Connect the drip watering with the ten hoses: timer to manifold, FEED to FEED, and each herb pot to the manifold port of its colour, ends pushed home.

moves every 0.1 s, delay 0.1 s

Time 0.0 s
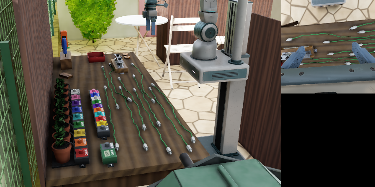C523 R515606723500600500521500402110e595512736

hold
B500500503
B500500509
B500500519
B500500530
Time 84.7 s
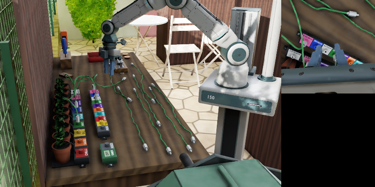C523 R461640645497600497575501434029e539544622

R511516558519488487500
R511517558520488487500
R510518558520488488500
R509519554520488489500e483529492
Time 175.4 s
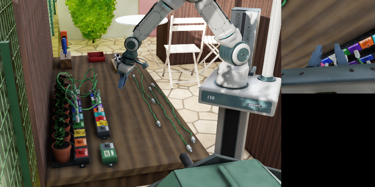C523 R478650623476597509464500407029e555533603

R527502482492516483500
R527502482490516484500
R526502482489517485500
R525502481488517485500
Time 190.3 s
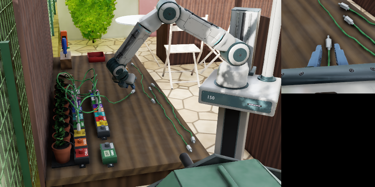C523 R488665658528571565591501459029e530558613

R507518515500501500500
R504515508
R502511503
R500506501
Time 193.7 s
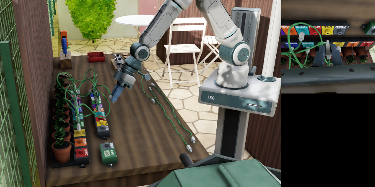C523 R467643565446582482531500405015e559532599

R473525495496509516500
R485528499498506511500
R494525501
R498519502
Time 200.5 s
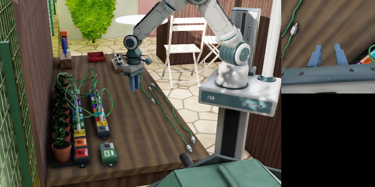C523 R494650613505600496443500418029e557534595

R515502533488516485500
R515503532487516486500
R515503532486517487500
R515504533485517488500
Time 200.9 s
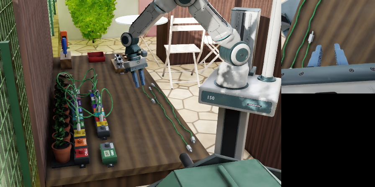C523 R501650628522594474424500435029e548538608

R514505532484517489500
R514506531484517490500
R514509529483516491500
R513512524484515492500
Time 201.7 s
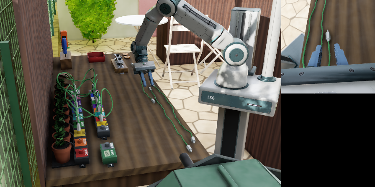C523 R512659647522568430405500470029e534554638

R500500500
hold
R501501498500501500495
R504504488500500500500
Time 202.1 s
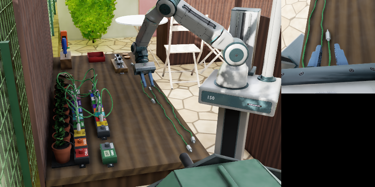C523 R512659647522569431405500470029e533554639

R507509477
R509513472499499500500
R509516473499499499500e495505486
R508517478
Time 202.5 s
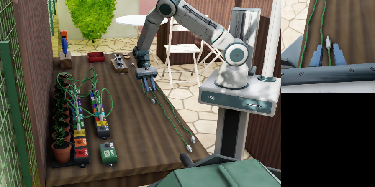C523 R514664637522568430405500469024e533554636

R506517483
R503514490
R501510495
R499506497
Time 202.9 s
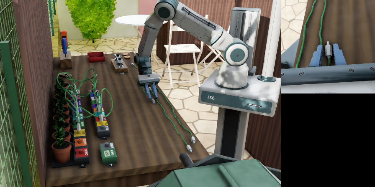C523 R516670631523568430405500469024e531557632

R497502498
R496500498
R497501499
R498503499
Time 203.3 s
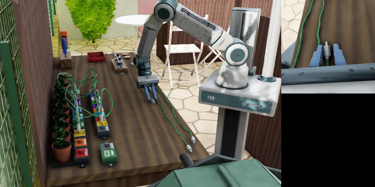C523 R515671630523568430405500469024e530558632

R499504500
R498505500500500501500
R500504500
hold
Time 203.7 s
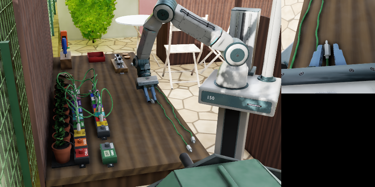C523 R515673630523568430405500469024e529559632

hold
R500500500500500500476
hold
hold
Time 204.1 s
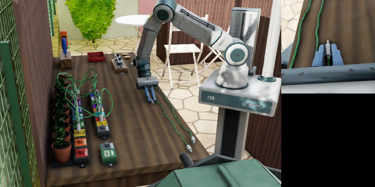C523 R515673630523568430405500469015e529560632

hold
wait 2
R500488499501499500500
R499475498502498501500
R498462493506494503500
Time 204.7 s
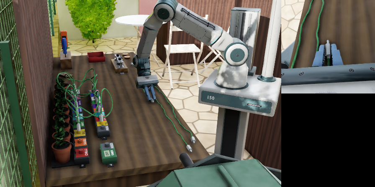C523 R515670630523568431405500468015e530558631

R497455487510490504500
R494452477513486506500
R491454468514484507500
R487460460514484508500
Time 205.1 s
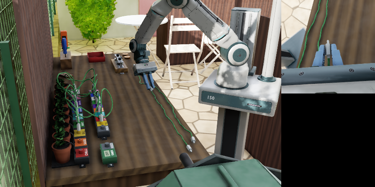C523 R512651622528580446412499453015e542542620

R484466454514484510500
R483473449514484511500
R482479446513484511500
R480483444512484512500
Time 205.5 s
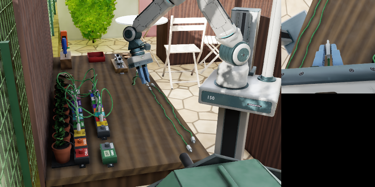C523 R506637602525592471425500433015e558531605

R478486444511484513500
R478488444510484514500
R477490443509484515500
R475492442509484515500
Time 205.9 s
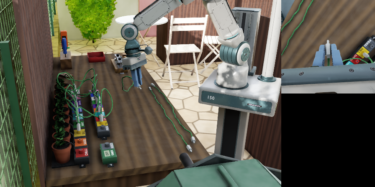C523 R496631578511599492444500417015e565530592

R473493442508484516500
R470494443507484516500e505517466
R468494444506484516500e502521466
R463495446505484517500
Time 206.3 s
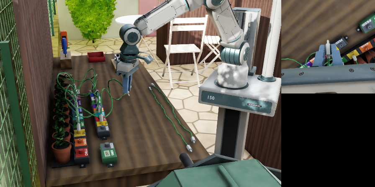C523 R483628554489599504465500406015e568536578

R458496449504484518500
R451500457503484518500
R445506464502484518500
R443519475500484518500
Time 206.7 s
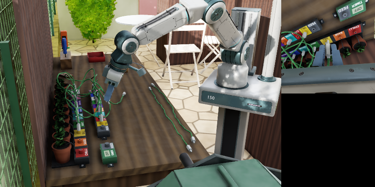C523 R465627533463593505488500401015e565548566

R447532484499484518500
R458540491498484518500
R470543495498485517500
R482540498498489513500
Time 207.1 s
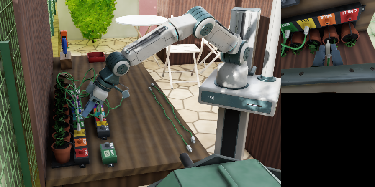C523 R445640525441580493512500401015e556561562

R490536500498492509500
R495529502
R497522502500499501500
R499512501
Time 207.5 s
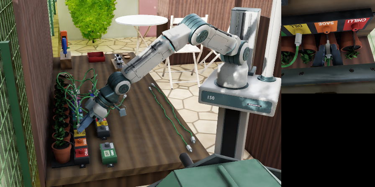C523 R440654525433573485522500402015e551568562

hold
hold
hold
hold
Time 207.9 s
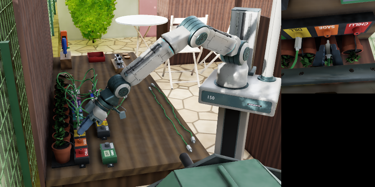C523 R440656525433573485522500402015e551570561

R500500500
R500501500
R500504500
R500505501
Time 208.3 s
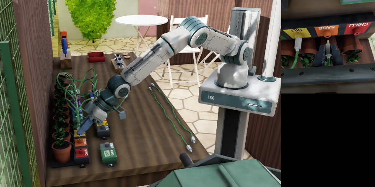C523 R440657525433573486521500402015e551570561

R501506501
R501506501
R500506500
R500505500
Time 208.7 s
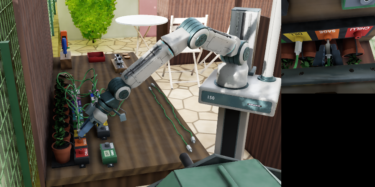C523 R440659525433573486521500402015e550571561

R500505500
R500507500
R500509500
R500511500
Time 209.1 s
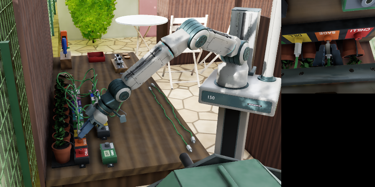C523 R440660525433572485522500402015e550572560

R500513500
R500515500
R500516500
R500518500
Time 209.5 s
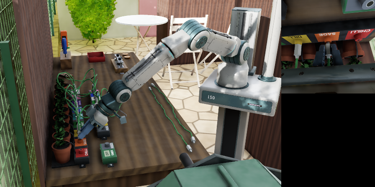C523 R440661525432572485522500402015e550573560

R500520500
R500522500
R500524500
R500527500
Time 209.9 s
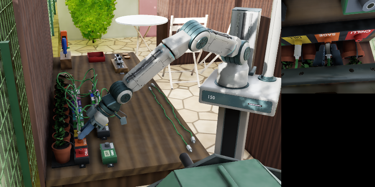C523 R440661525431571484522500402015e550573559

R500529500
R497503498500500499500
hold
hold
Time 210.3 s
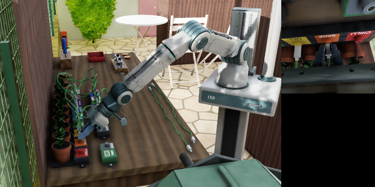C523 R440662525431571485521500402015e551573559

hold
hold
hold
R497499499
R498497499
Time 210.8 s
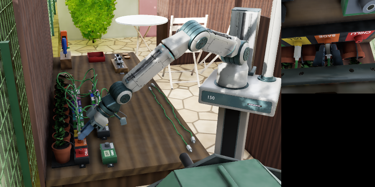C523 R440662525432571485521500402015e550573559

hold
hold
R498498498
R498500498
R498503498
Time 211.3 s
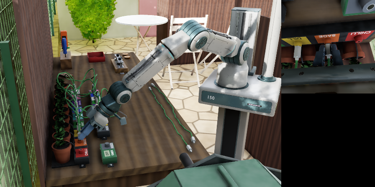C523 R440662525432572485521500402015e550573559

R498505498
R498508499
R497510499
R497513499
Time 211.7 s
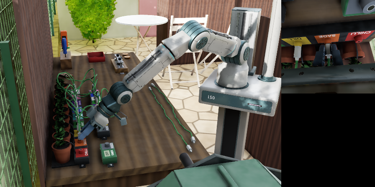C523 R440662525431570484522499402015e550573559

R497515499
R497518498
R497520498
R497522499
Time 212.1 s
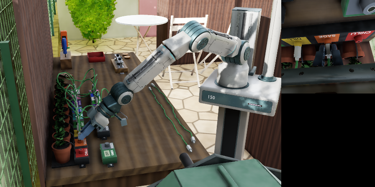C523 R441662525430569484522499402015e551574559

R497525499
R497504498501500499500
R497504498501500498500
hold
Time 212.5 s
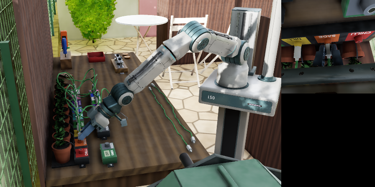C523 R440662525430569485521500402015e551574558

hold
hold
hold
R498502499500500499500
hold
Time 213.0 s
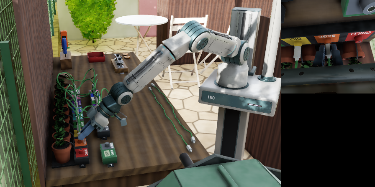C523 R440662525430570485521500402015e551574559

R498501499
hold
hold
R500500500500500500500
hold
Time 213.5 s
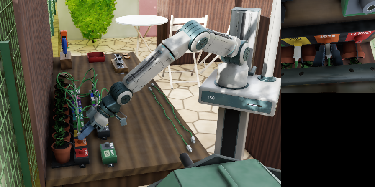C523 R440662525431571485521500402015e551573559

hold
hold
R500500500500500500514
hold
hold
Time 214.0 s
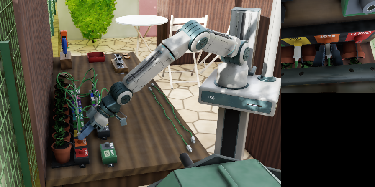C523 R440662525431571485521500402024e551573559

hold
R502497500
R509490502
R518481504
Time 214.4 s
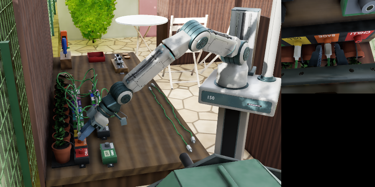C523 R441661525431571485521500402029e551573559

R526472506501499500500
R531468507501498497500
R534468507502495492500
R535469509504492487500
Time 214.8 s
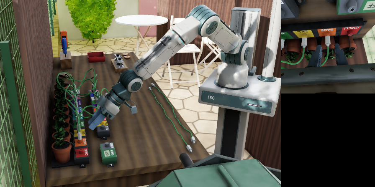C523 R453649527433573484524500403029e559559561

R536470513506489483500
R534474520507487480500
R527481532508486480500
R519489542509486480500
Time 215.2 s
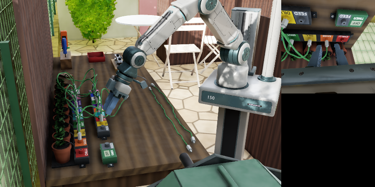C523 R467638534456588482539501408029e560542577

R513496548510487480500
R509501550511487481500
R506503551512487482500
R505505552513487482500
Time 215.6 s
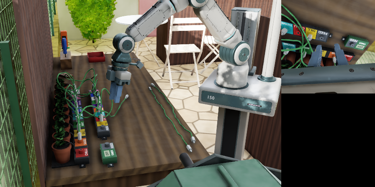C523 R473636554485598490556501417029e554538592

R504506552514487483500
R503506552514486484500
R502507552515486485500
R501508553516487486500
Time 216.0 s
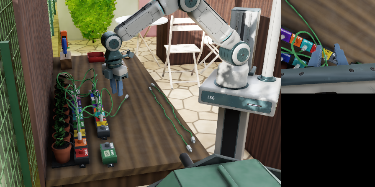C523 R475639577509599509572500431029e546543596

R501509552517487487500
R501509551517487487500
R501511551518487488500
R500512549518487490500
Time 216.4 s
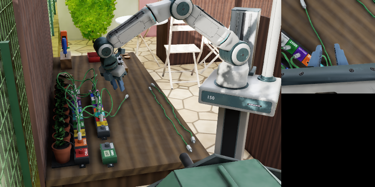C523 R476642599524590536584499446029e539551597

R501513543518487491500
R501513535517489492500
R502515526513492495500
R502513517508495497500
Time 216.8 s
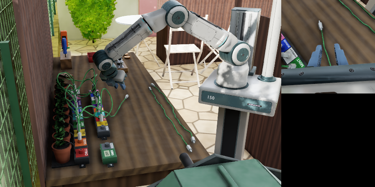C523 R476648616527575561592499461029e535558594

hold
R500502501501499500500
R500500499
hold
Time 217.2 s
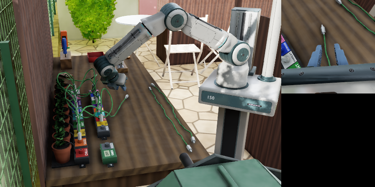C523 R477651619526571566593499464029e534561593

R501502504
R503509516500499501500
R505516528500497501500
R507522537500495501500
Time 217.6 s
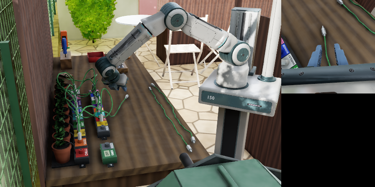C523 R478653623525571566594500465029e534560593

R507525540500494500500
R507526538500493500500
R506525532500494500500
R505523524
